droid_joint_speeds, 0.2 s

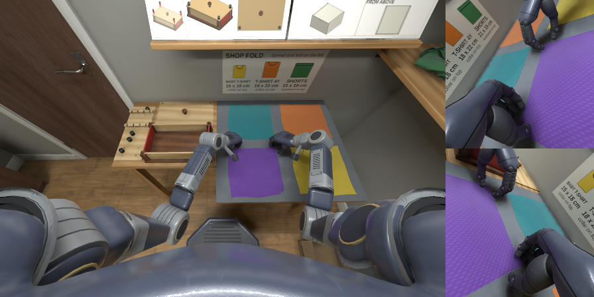R joints 44 20 -28 69 47 -70 -70, 504 -268 16, 5 5 -100, 72 70 7, 28, tips 16 25 124, 21 68 126, 4 68 125, -12 68 121, -28 70 109. L joints -37 20 17 68 14 -50 -32, 502 -57 17, 5 -5 -100, -70 71 -7, 28, tips 15 -25 124, 21 -69 126, 4 -68 125, -13 -68 122, -28 -70 109. Torso joints 660. Base. Head 0 60. Camera 97 -1 725, 50 0 -87, 0 -100 0

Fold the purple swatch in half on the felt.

[0.00, 0.00, 0.00, 0.00, 0.00, 0.00, 0.00, 0.88, 0.010, 0.065, -0.024, 0.000, -0.037, -0.010, 0.000, -0.017, -0.005, 0.000, 0.000, 0.000, 0.000, 0.000, 0.000, 0.00, 0.00, 0.00, 0.00, 0.00, 0.00, 0.00, 0.86, 0.007, -0.076, -0.015, 0.000, 0.037, -0.012, 0.000, 0.015, -0.005, 0.000, 0.015, 0.000, 0.000, 0.015, 0.000, 0.000, 0.000, 0.000, 0.00, 0.00, 0.00]
